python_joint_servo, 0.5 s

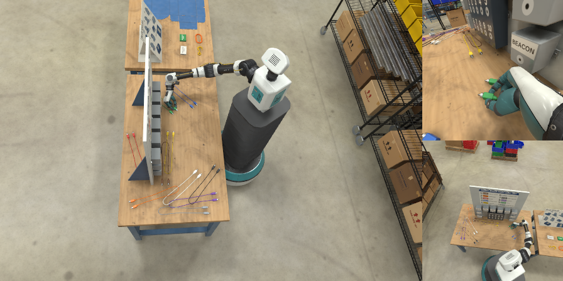R joints 19 46 56 100 -76 -32, 428 -430 14, -14 68 -72, 98 21 1, 3, tips 15 33 124, 16 59 125, 7 44 67, -10 40 59, -21 40 54. Torso joints 359. Base. Camera 1163 604 1968, -36 -29 -88, -79 61 12
arm.servo_j([0.324, 0.806, 0.971, 1.739, -1.328, -0.566])
arm.gripper.move(0.003)
arm.move_thumb(0.015, 0.033, 0.124)
arm.move_index(0.016, 0.059, 0.125)
arm.move_middle(0.007, 0.044, 0.067)
arm.move_ring(-0.010, 0.040, 0.059)
arm.move_little(-0.021, 0.040, 0.054)
torso.move(0.359)
base.move(0.000, 0.000, 0.000)

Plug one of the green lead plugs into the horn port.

arm.servo_j([0.238, 0.879, 1.152, 1.778, -1.291, -0.409])
arm.gripper.move(0.000)
arm.move_thumb(0.015, 0.039, 0.122)
arm.move_index(0.017, 0.053, 0.123)
arm.move_middle(0.007, 0.044, 0.066)
arm.move_ring(-0.011, 0.043, 0.058)
arm.move_little(-0.021, 0.040, 0.053)
